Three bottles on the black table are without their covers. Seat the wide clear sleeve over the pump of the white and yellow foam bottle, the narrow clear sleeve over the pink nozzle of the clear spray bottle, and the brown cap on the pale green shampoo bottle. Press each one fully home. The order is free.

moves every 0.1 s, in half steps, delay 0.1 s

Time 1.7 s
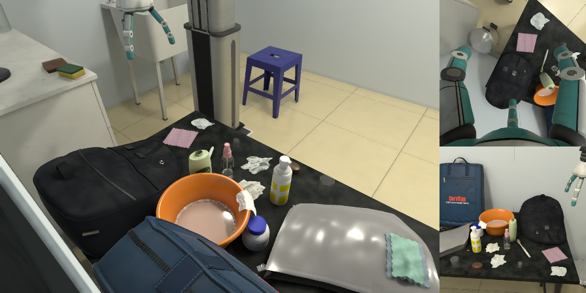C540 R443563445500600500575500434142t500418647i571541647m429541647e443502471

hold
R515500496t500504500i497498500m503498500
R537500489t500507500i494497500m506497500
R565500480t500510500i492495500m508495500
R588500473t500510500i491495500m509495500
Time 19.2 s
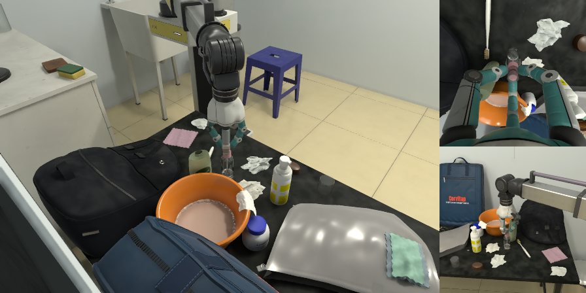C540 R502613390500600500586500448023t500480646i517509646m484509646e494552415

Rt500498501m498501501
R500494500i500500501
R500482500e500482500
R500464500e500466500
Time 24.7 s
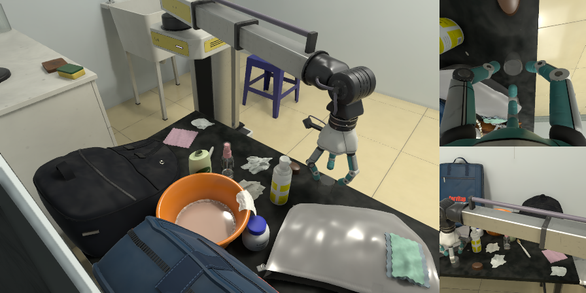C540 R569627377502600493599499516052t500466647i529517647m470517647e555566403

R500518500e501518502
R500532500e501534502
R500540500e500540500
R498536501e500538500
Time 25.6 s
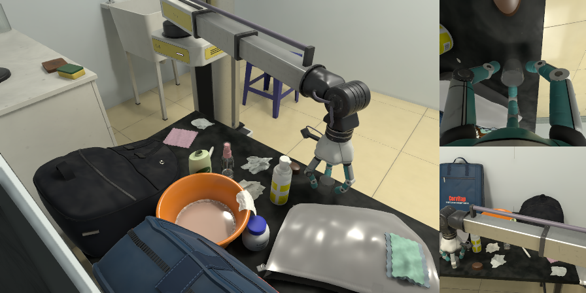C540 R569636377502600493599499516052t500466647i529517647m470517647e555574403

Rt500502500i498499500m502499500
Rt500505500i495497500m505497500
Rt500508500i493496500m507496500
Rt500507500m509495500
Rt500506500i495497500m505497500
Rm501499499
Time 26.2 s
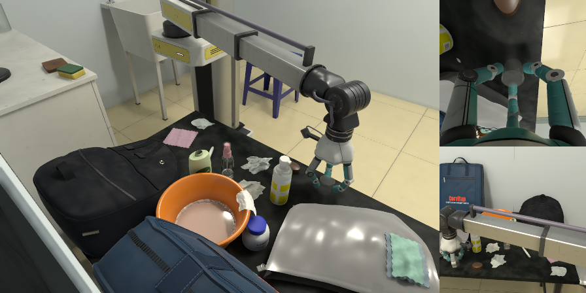C540 R569636377502600493599499516037t500473647i523514647m477513647e555574403

Rt500504498i494496497m505497497
Rt500508496i490494495m511494495
Rt500507497m510494496
hold
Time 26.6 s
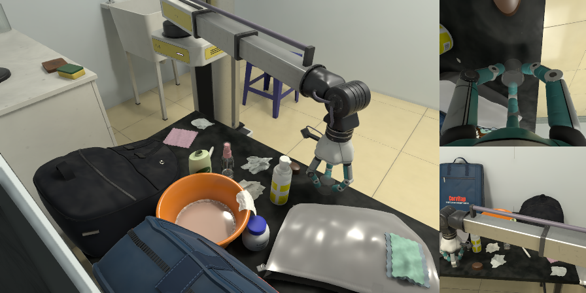C540 R569636377502600493599499516034t500475647i522513647m478513646e555574403

hold
Ri492496497
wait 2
R500496500
R500488500e500488500
R500474500e500476500
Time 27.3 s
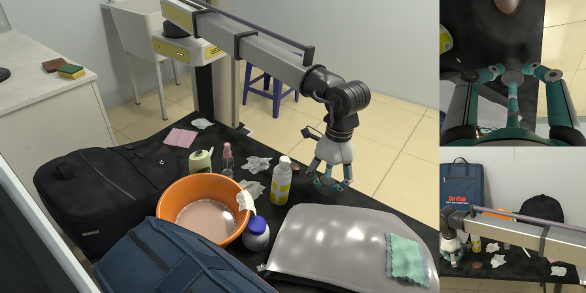C540 R569635377502600493599499516033t500475646i521512646m479513646e555574403

R500460500e500462500
R500448500e501454502
R500440500e500452503
R498438501e500452503
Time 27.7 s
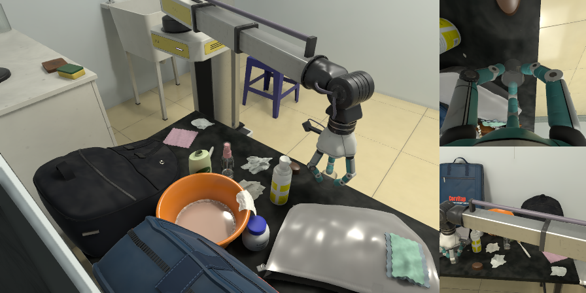C540 R570629377502600493599499516033t500475646i521512646m479513646e555567403

R498440501e500452503
R500438500e501452502
R500436500e500452500
R500438500e500452500
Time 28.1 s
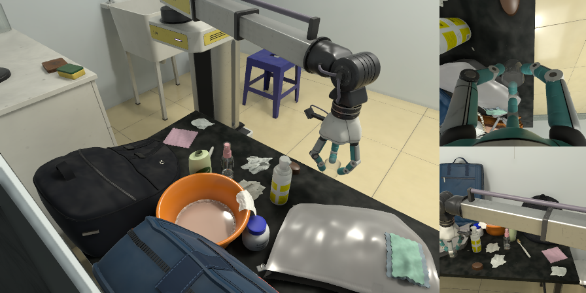C540 R569619377502600493599499516033t500475646i521512646m479513646e555557403

R500438500e500452500
R500438500e500452500
R500440500e500452500
R498438501e501452502
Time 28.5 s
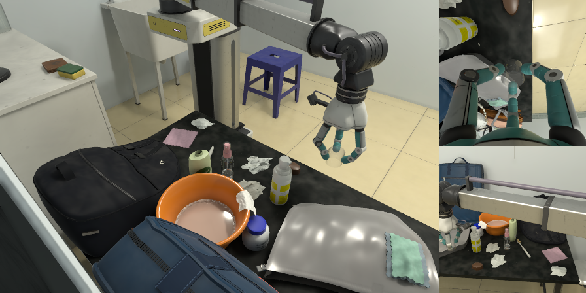C540 R570609377502600493599499516033t500475646i521512646m479513646e555547403

R500438500e501452502
R500444500e500452500
R500454500e502454499
R498470501m508494497e500470500
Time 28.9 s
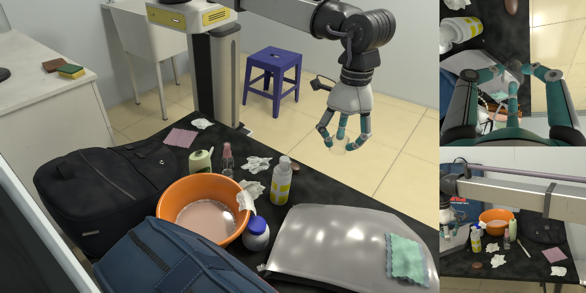C540 R570599377502600493599499516033t500475646i521512646m479513646e555537403

hold
R500500500
hold
hold
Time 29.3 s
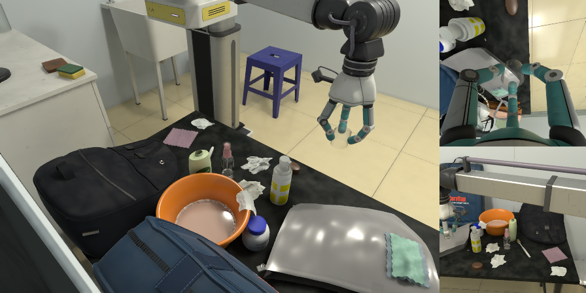C540 R569595377502600493599499516033t500475646i521513646m478512646e555533403

R478498494
R452498487
R421500480501500502500
R404500478
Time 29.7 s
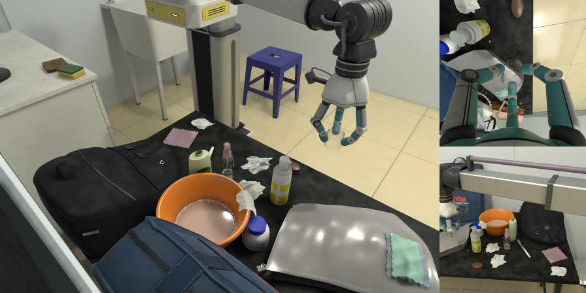C540 R564595376502600493599499516033t500475646i521513646m478512646e551533402

R395500475500500503500
R396498474500500503500
R414500478
R434500483
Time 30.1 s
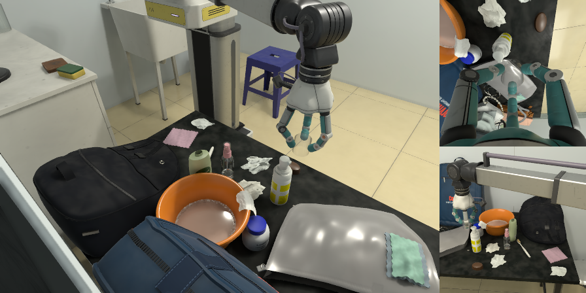C540 R543595370500600494599501516033t500475646i521513646m478512646e534533398

R463500491i492495497m509496497
hold
hold
hold
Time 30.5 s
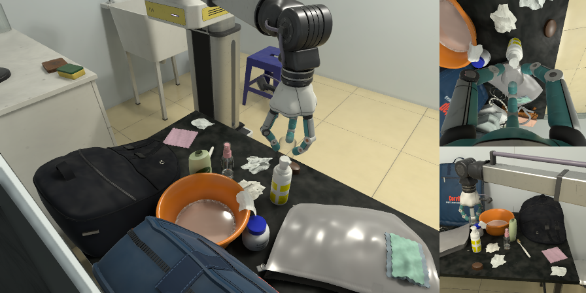C540 R537595369500600494599501516033t500475646i522512646m478512646e526533396

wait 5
R501500502
hold
hold
hold
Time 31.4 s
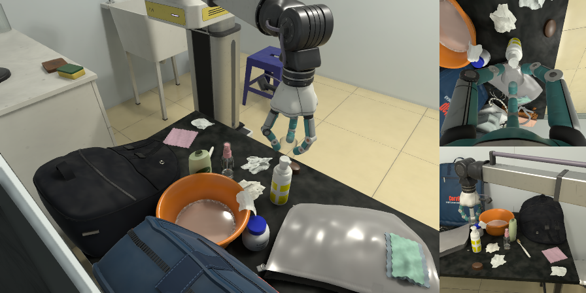C540 R537595369500600494599501516033t500475646i522512646m479513646e526533396

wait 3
R498502501
R498504501
R500506500
R500506500m508494497
R500506500
